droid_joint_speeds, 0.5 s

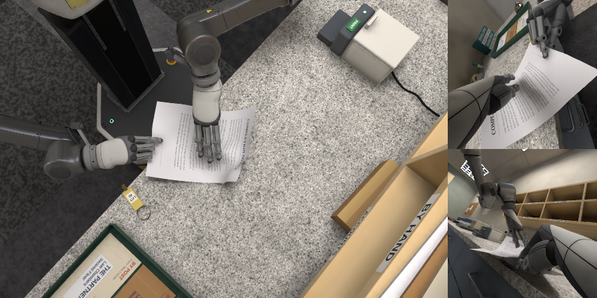R joints -28 42 -33 110 -15 30 43, 334 -175 32, 41 69 -60, 54 35 77, 0, tips 17 43 136, 19 55 135, 7 48 68, -11 47 60. L joints 53 29 -97 127 14 -79 56, 403 -27 43, 13 25 -96, -54 83 14, 40, tips 30 -105 101, 29 -155 105, 5 -166 110, -19 -157 105. Torso joints 850. Camera 623 -233 953, -15 17 -97, 75 66 -1

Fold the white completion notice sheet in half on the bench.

[0.00, 0.00, 0.00, 0.00, 0.00, 0.00, 0.00, 1.00, 0.000, 0.000, 0.000, 0.000, 0.000, 0.000, 0.000, 0.000, 0.000, 0.000, 0.000, 0.000, -0.06, -0.04, -0.02, -0.19, -0.05, 0.14, -0.03, 0.62, 0.000, 0.000, 0.000, 0.000, 0.000, 0.000, 0.000, 0.000, 0.000, 0.000, 0.000, 0.000, 0.000]
